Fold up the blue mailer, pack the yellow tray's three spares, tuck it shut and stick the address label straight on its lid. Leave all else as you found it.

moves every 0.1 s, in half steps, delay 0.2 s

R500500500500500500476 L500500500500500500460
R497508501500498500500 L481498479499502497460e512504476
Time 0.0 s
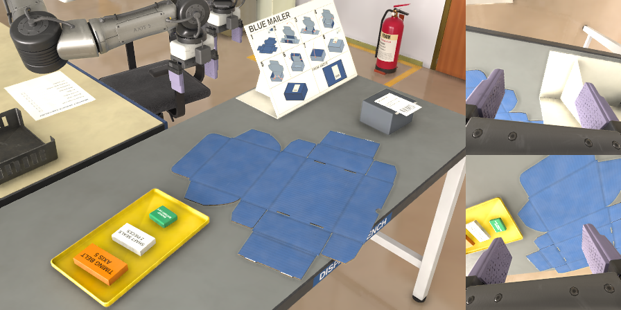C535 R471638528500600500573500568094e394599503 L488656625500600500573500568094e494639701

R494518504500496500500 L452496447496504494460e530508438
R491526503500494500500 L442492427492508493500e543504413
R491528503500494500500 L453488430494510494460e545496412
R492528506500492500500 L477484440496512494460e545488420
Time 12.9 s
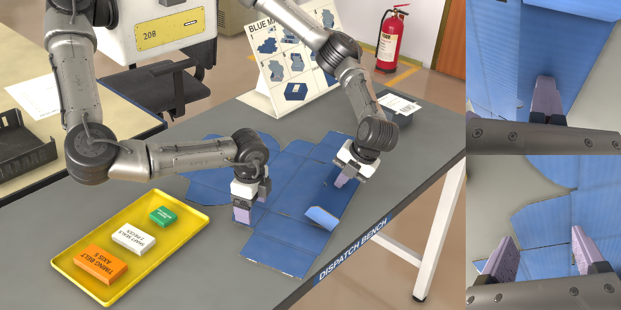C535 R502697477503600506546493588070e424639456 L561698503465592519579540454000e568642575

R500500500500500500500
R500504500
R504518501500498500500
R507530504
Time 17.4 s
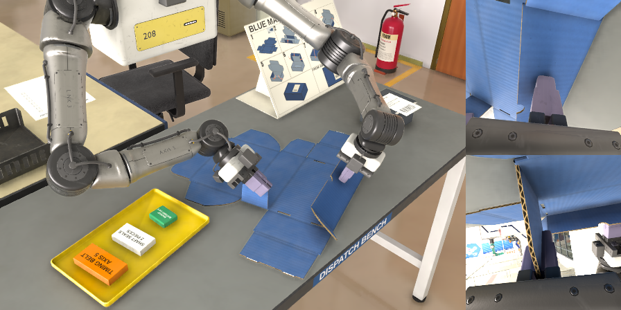C535 R514688484572557460549499587002e408656466 L563694503466592519580539455000e569640575

R518502489520500536500 L562486463485500474500
R523506486525502546500 L562496470482500471500
R525508487530502552500 L550506489486500477500
R525512487530502556500 L537510510492500485500
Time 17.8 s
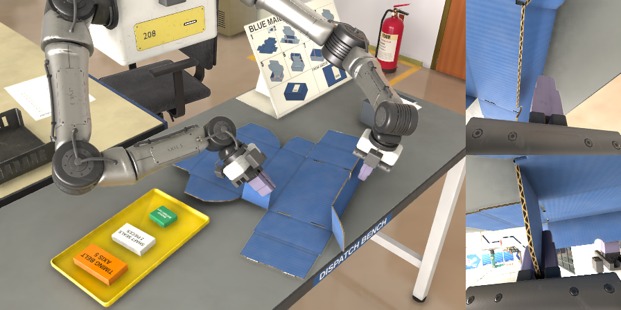C535 R516688483563570465548500588002e414652463 L575688497479597512585524453000e571635571

R523516488528500555500e582462499 L527514521497500491500
R518518491528502551500e576468506 L522514522496502492500
R494516498524506542500 L510514516496506492500e510498522
R468514507521512534500 L491514508496512494500
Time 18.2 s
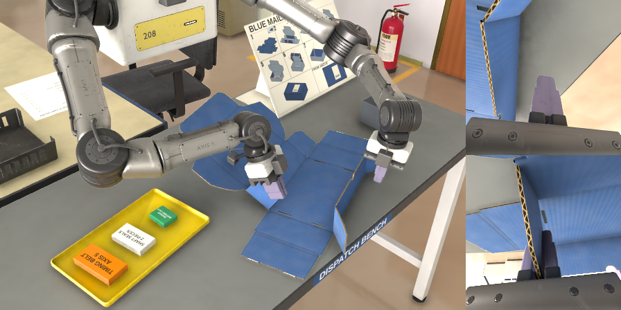C535 R521689480536591480549500587002e430644461 L583689496491599505587511451000e572634574

R445512514514518528500 L473514498496516494500
R436512515512520523500 L465514491496520494500
R441510515511518518500 L466512489497518495500
R452512512513516519500 L473510493497514497500
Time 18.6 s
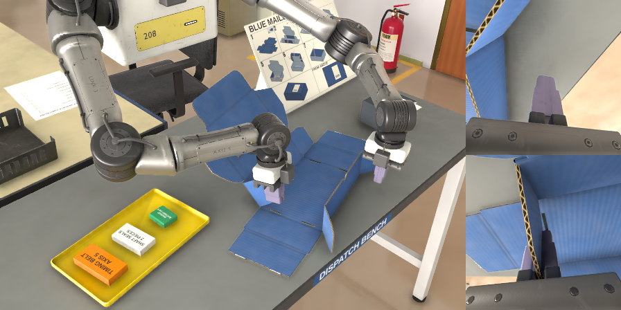C535 R517692481507600496555499583002e434643462 L584692498496600502583504445000e574635578

R476518503521510528500 L487508502499508497500
R495524496529504539500 L504508514498504499500
R506528494533500542500 L511508518
R508528494531498540500 L512510523500500500500
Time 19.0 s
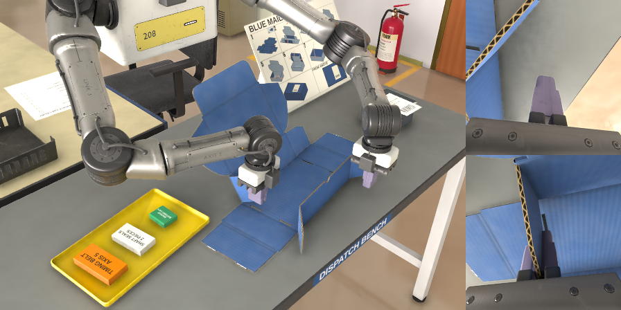C535 R508694483493599507564499577002e431645462 L578694497500600501577501436000e573636578

R508528496527500534500 L508512528
R505528497521500528500 L507512530
R504520501510500514500 L506508521
hold
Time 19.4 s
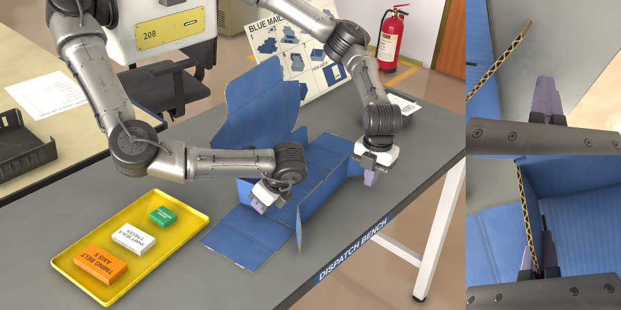C535 R509699482464588530564500577002e445644469 L580696502500600500577500436000e574637582

R497514501
hold
hold
hold
L493500540500498500500
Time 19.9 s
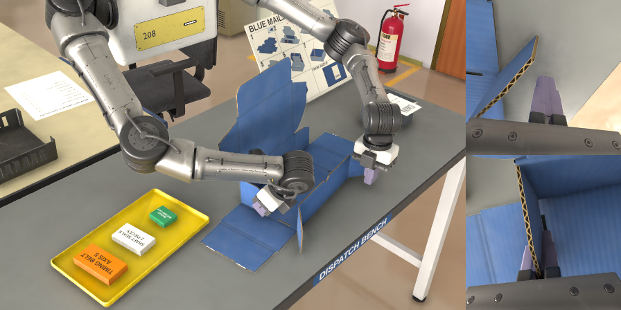C535 R509700481460585534564500577002e448644471 L581697504500600500577500436000e574637585

R500516500500500500500 L488500582500496500500
L490502604
L489502593
L486500569
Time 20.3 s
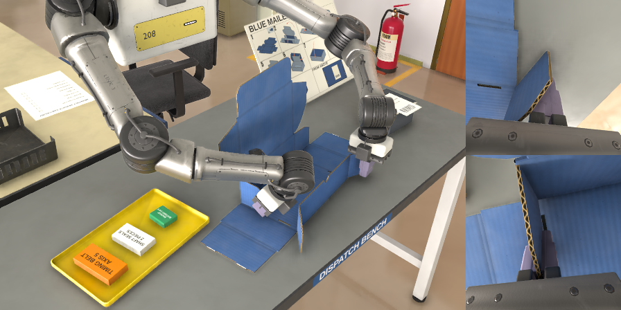C535 R509700481460585534564500577002e448644471 L579697515500600500578500437000e576637593

L481498546
L467498523
L451498509
R499516502 L434498496
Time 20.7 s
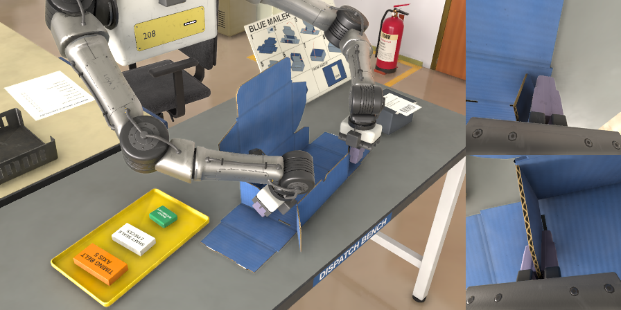C535 R509700481460585534564500577002e448644471 L577697527500600500578500437000e578636607

L424500482e493512475
L421504472
L433504468
L457502463
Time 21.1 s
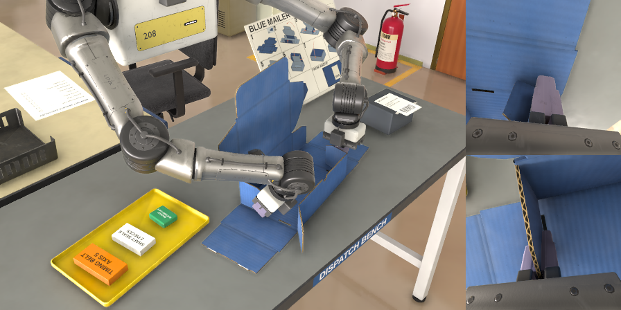C535 R509700481459585533562500578002e448644471 L564696526500600500578500438000e578637607

L463502450
L492500447
L507500446
L510500449
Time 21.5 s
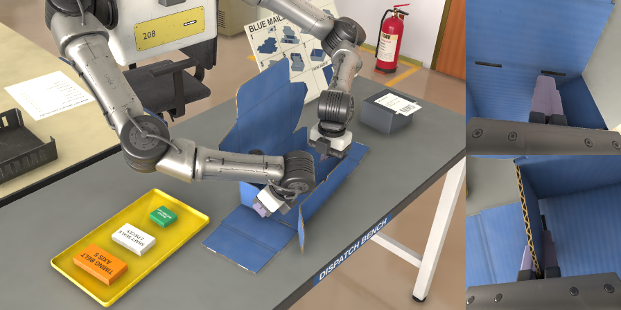C535 R510700481459585533563500578002e449644471 L555697517499600500578501437000e575641598

L500498460
L463486486508500509500
L427476510515500519500
L429476525516500522500
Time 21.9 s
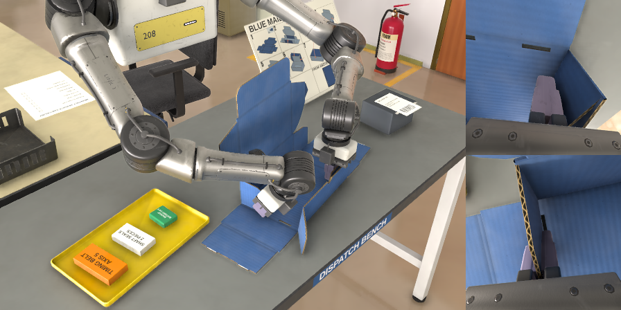C535 R510700481459585533563500578002e449644471 L556696508499600501578501437000e573641588

L453482535517500518500
L478484548517500518500
L497484562516500522500
L515482585513496531500
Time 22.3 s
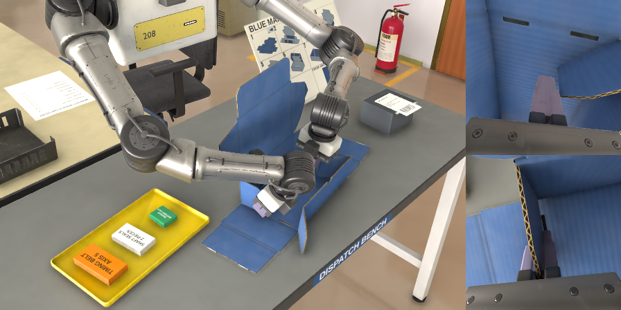C535 R510700481459585533563500578002e449644471 L543691513485598512576520438000e571643586

L525478598510490541500
L535474601501484549500
L540470597494478553500
L543468596489474553500
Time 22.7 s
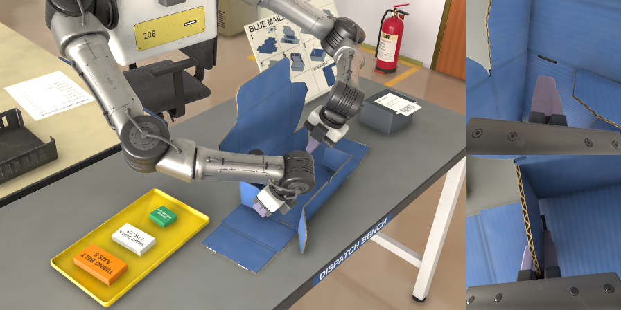C535 R510700481460585533563500578002e448644471 L546687530461590519571543444000e575641600

L541470587490474551500
L526482555493484534500
L508494521
hold
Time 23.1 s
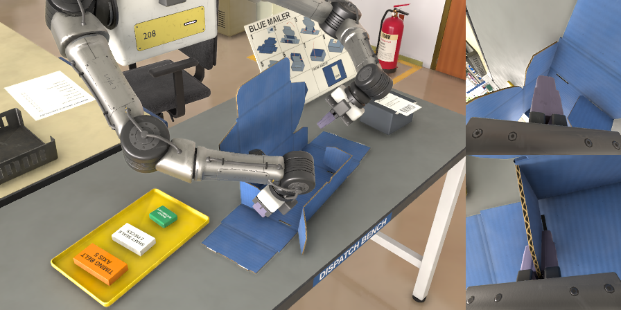C535 R510700481460585533563500578002e448644471 L555681548429570503561563452000e577635625

hold
L501500503
hold
L501500504
L500502506
hold
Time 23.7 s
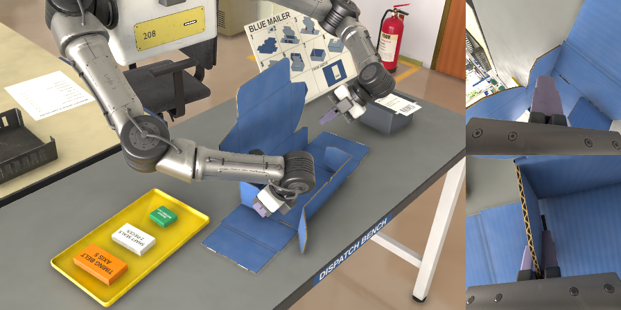C535 R510700481459585533563500578002e449644471 L555680549427569502560564452000e576634628

hold
hold
L467504529498496506500e498486533
L436510555497490510500
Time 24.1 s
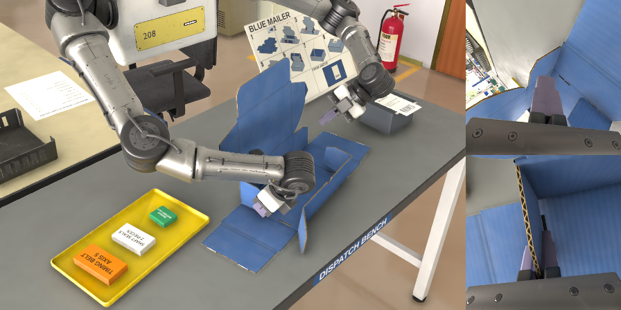C535 R510700481459585533563500578002e449644471 L555681549427569502560564452000e576634628

L433516558498490508500
L451520541498494506500
L465532524
L472542516
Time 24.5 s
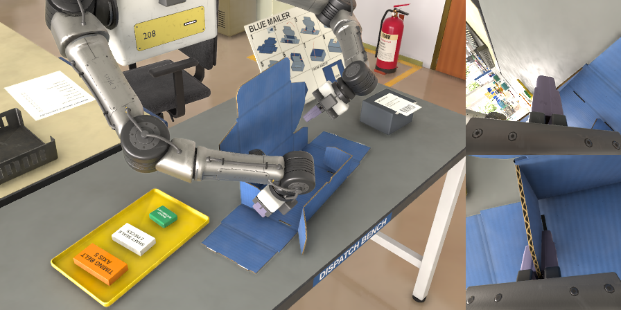C535 R510700481459585533563500578002e449644471 L545683557425566497559566454000e575631637

L487536502
L506522487
L532512466
L548506448501500496500
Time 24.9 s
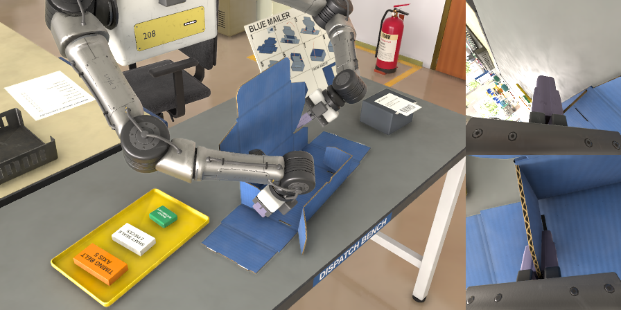C535 R510700481459585533563500578002e449644471 L539690560424564496558567454000e573633639

L544498441503506490500
L530494447506512483500
L512490458509518471500
L498488466513524466500
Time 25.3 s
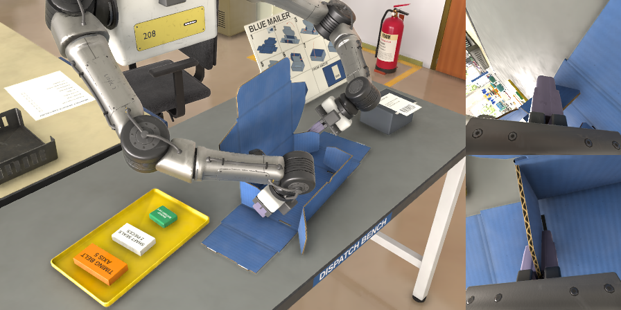C535 R510700481459585533563500578002e449644471 L548691549426568499560565453000e574638630

L492490466517524468500
L496494461519522473500
L500496449519520479500
L499498443518518483500
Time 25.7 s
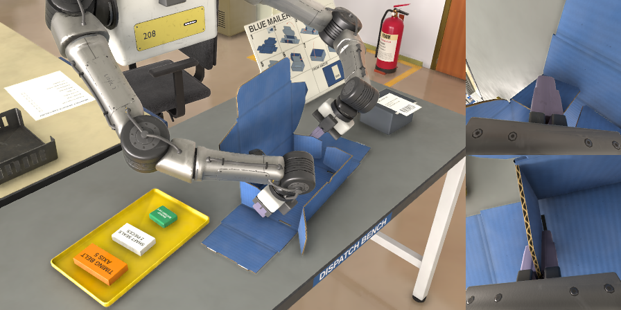C535 R510700481459585533563500578002e449644471 L548689542442580515565557449000e576640616

L488500452514512488500
L475500467508506494500
L456500481
L442500492e492510480
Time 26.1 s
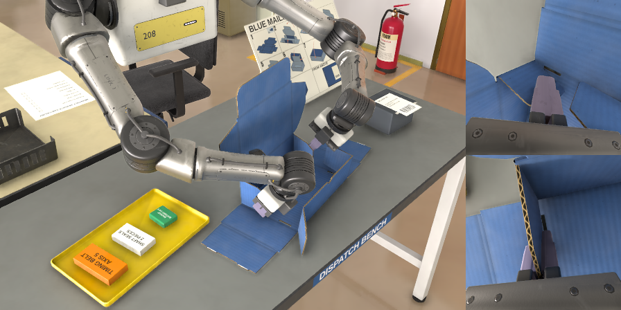C535 R510700481460585533563500578002e449644471 L546688530456584533566555448000e575641598

L440502497500500500500
L456500494499500497500
L488490467491500489500
L518482443481502479500
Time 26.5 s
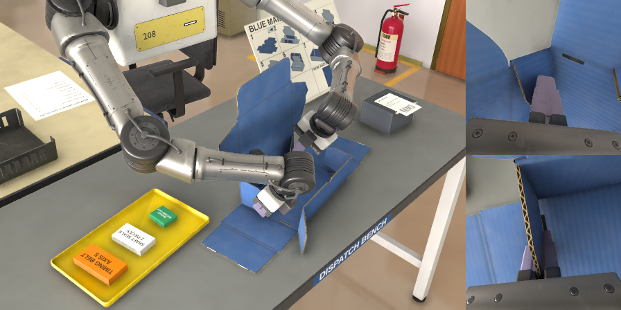C535 R510700481460585533563500577002e448644471 L535689527457584533566554448000e573644593

L533478450480506479500
L535480476481512481500
L542476505480520485500
L548472526477530486500
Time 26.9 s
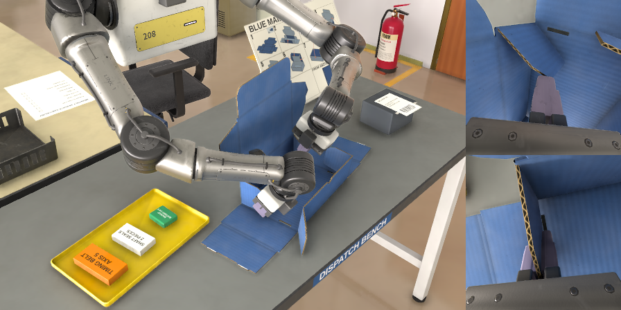C535 R510700481460585533563500577002e448644471 L538685518469592524571539441000e572642587

L552478540476534488500
L552492546475538492500
L553510557472544495500
L554524566470550497500
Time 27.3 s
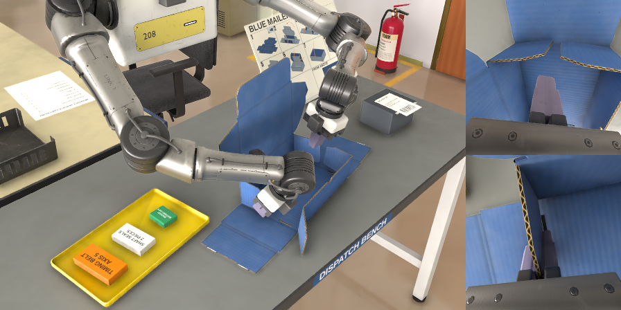C535 R510700481460585533563500577002e448644471 L547680522481597515561523424000e577636594

L557532571467554498500
L560532574467556498500
R498514506503502497500 L560522574470556497500
R498514506508502494500 L556512573472556495500
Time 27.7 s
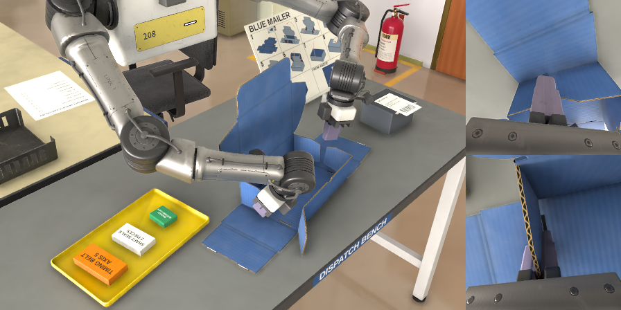C535 R510700481460585533563500577002e448644471 L560685536486599496526500403000e580631615

R498512506509502492500 L553506570475558494500
R498512506509502492500 L554504568475560494500
R498512506509502492500 L551502563477560493500
R498512506511502493500 L545502556482558492500
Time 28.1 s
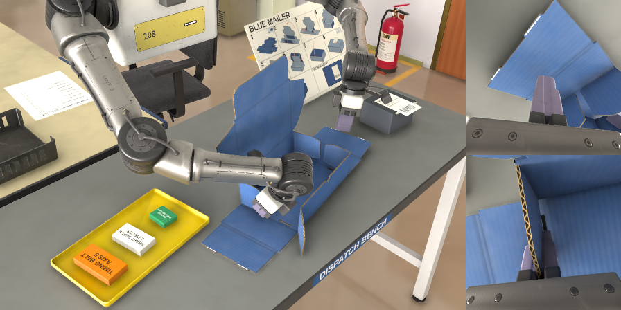C535 R510700481462585537563495577002e447644470 L572688551485597482485480403000e579622636

L536510543483550493500
L526522531487538496500
L510534516492524499500
L498544499496514501500
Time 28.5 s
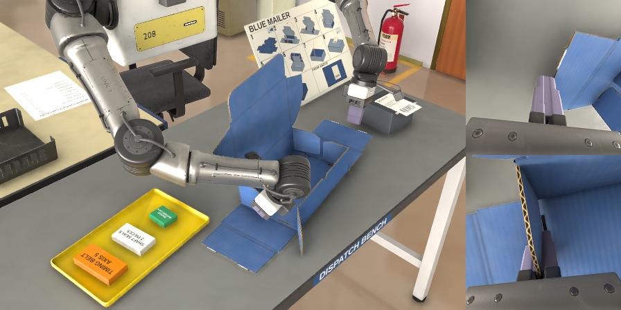C535 R509700481465585540563489577002e446645470 L581689561482595475449469420000e577613647

L488552486
L484556484
L489536490
L496514499
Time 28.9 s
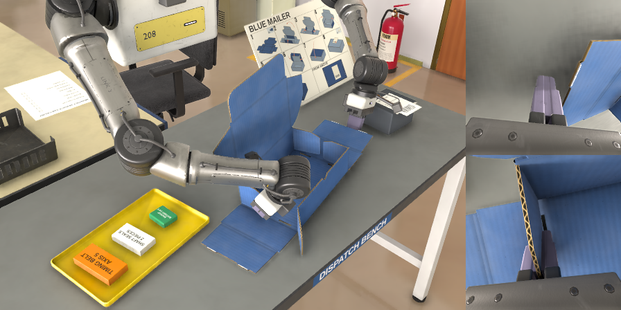C535 R509700481465585540563489577002e446645470 L580699560479594474442466426000e577617645

hold
hold
L494466494
L487434487503500499500
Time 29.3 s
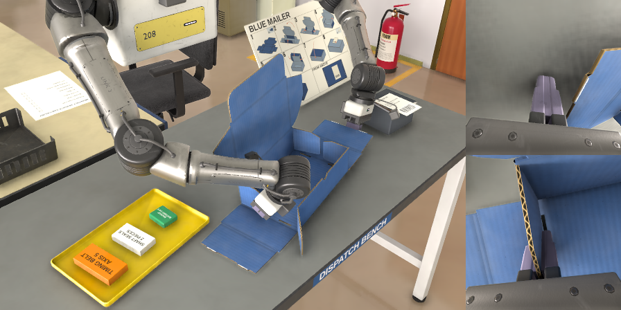C535 R509700481465585540563489577002e446645470 L579702559479594474442466426000e577621643

L487422483e510464503
L485430482e508472501
L480438477500500500500
R500512506500502500500 L477446474
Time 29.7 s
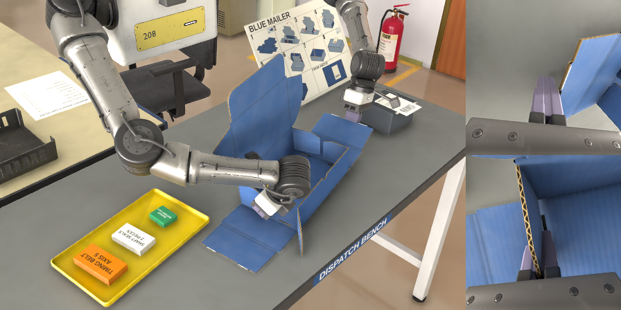C535 R510700481465585540563489577002e446645470 L577689556480595475442468425000e578616644

R500512506499502502500 L476454471
R500512506497502503500 L476460471
R500512506497502503500 L472470468
R500512506494502504500 L470478463501500498540
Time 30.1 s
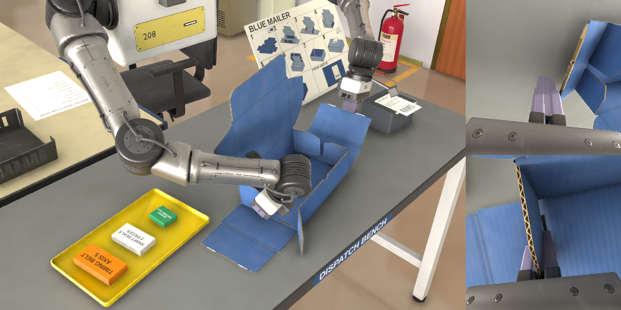C535 R510700481464585539563491577002e446645470 L573679551480595475442468425000e579614642

R498514506494502504500 L470484463503500499540
R498514506494502506500 L470488463505500497540
R498516506494502506500 L470494463508500494540
R498516506494502506500 L469496460511500491540
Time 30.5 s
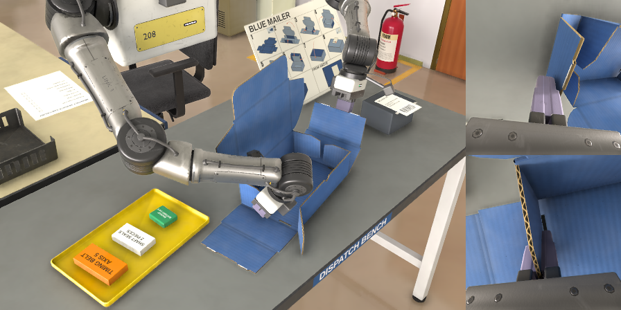C535 R510700481462585536563495577002e447645470 L567674542481595476442469425000e581617636

L469496460512500489540
L470494463514500490540
R498516506 L469498465516500488539
L469502465516500488500
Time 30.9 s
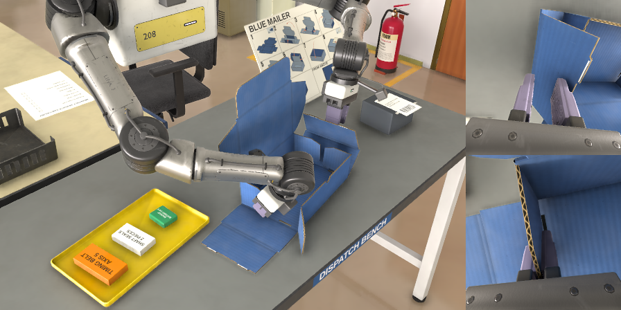C535 R510700481460585534564499577002e448644471 L560673534488598483440479423030e582623624

L471510465514500490500
L474514471511500491500
L477518474511502491500
L478524476511502493500
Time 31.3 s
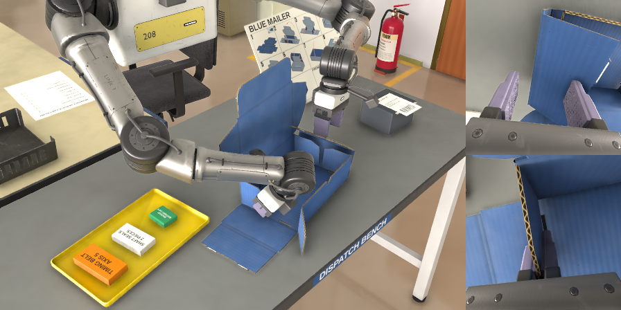C535 R510700481460585533564500577002e448644471 L554673526495600494439492421064e582627609

L483530482508500496500
L489534488
L495542496
L499548502501500498488
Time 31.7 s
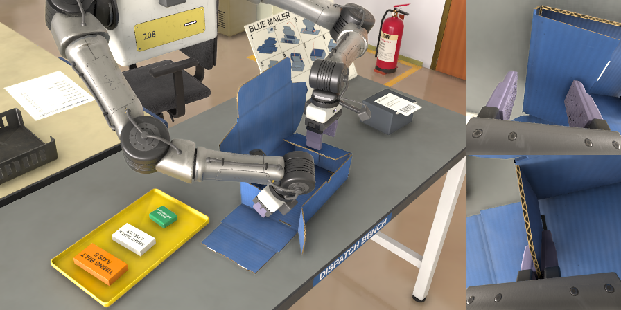C535 R510700481460585533564500577002e448644471 L550677521499600500439499421064e580631598

L503552505
L502556507
L502556507
L503554509500500500485
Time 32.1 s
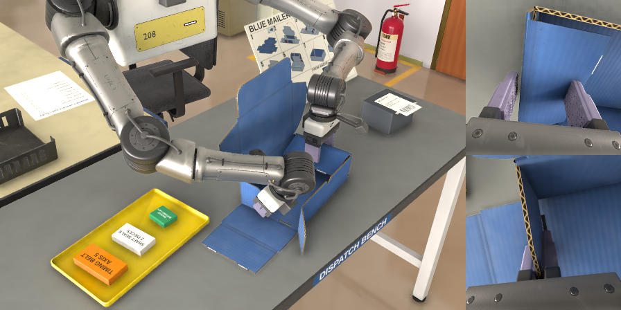C535 R510700481460585533564500577002e448644471 L550688521500600500439500421058e578635598

L507536511
L508518513500500500482
L510504516
L510500516500500500490
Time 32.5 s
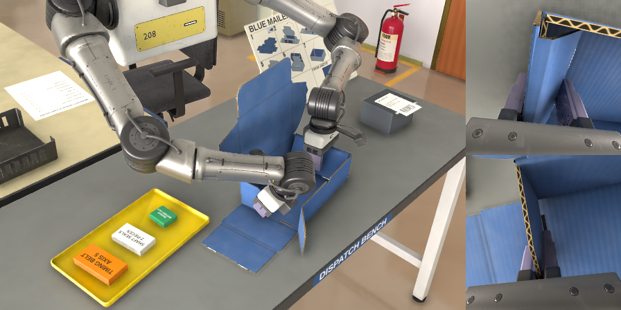C535 R510700481460585533564500577002e448644471 L551697522500600500439500421035e577638599

L512498521502500501490
L515498524504500499490
L514500521506500496490
L511500518506500496491
